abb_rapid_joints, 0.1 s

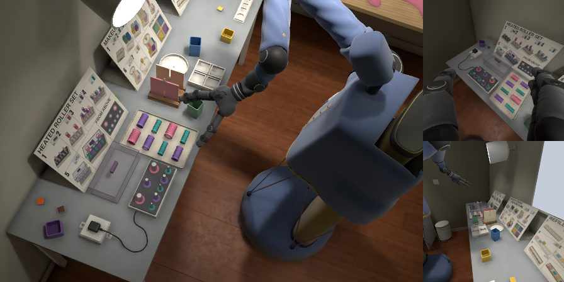R joints 115 -2 -80 124 -68 -25 -107, 478 405 396, 43 67 -61, 84 -54 0, 152, tips 0 -92 177, 15 90 178, -15 90 178. Torso joints 584. Base. Camera 70 1019 1680, 21 -41 -89, -77 -62 10
MoveAbsJ [114.8,-2.4,-79.6,123.9,-67.8,-25.3,-107.3], vmax, fine, tool0;
g_MoveTo 152.3;
Set_thumb [0.0,-91.7,176.7];
Set_index [15.2,90.1,178.2];
Set_middle [-15.2,90.1,178.2];
Set_torso [584.4];
Set_base [0.0,0.0,0.0];

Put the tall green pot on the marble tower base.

MoveAbsJ [114.8,-2.3,-79.6,124.0,-67.7,-25.2,-107.3], vmax, fine, tool0;
Set_thumb [0.0,-90.7,176.7];
Set_index [15.2,89.1,178.2];
Set_middle [-15.2,89.1,178.2];
